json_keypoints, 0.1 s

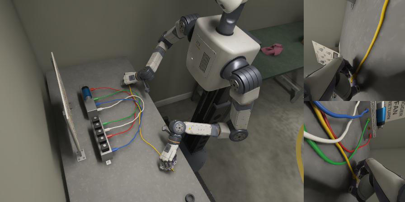R 377 -357 2, -7 -62 -78, 99 -10 0, 3, tips 18 33 105, 21 58 107, 7 43 72, -10 40 64, -21 39 58. L 372 304 1, -15 59 -80, -97 -26 -1, 4, tips 17 -33 106, 18 -60 108, 6 -43 74, -10 -40 66, -21 -39 60. Base. Camera 716 612 1026, -32 -56 -76, -91 40 9
{"right": {"points": [385.6, -282.9, 95.7, 366.2, -355.8, 1.7, 388.7, -358.2, 1.6], "thumb": [18.1, 33.1, 105.2], "index": [20.6, 58.0, 106.7], "middle": [6.7, 43.5, 71.9], "ring": [-10.1, 39.8, 64.2], "little": [-21.1, 38.9, 57.8]}, "left": {"points": [390.4, 233.9, 96.1, 360.5, 301.2, 0.7, 383.5, 307.4, 0.8], "thumb": [17.2, -33.0, 106.3], "index": [18.2, -60.2, 107.7], "middle": [5.8, -43.5, 73.7], "ring": [-9.8, -40.4, 65.9], "little": [-21.5, -39.4, 59.7]}, "base": [0.0, 0.0, 0.000]}

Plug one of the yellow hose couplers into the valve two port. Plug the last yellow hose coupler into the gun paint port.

{"right": {"points": [385.6, -282.2, 94.9, 367.4, -355.2, 0.9, 387.3, -357.3, 0.8], "thumb": [18.6, 42.0, 101.2], "index": [20.4, 49.0, 102.7], "middle": [6.6, 43.5, 69.0], "ring": [-10.1, 39.8, 61.3], "little": [-20.1, 39.9, 54.9]}, "left": {"points": [389.8, 234.0, 93.7, 361.4, 301.7, -1.7, 380.7, 306.9, -1.6], "thumb": [19.3, -49.7, 96.2], "index": [21.2, -43.6, 96.6], "middle": [6.3, -43.5, 71.2], "ring": [-9.8, -40.4, 62.9], "little": [-21.0, -39.4, 57.2]}}
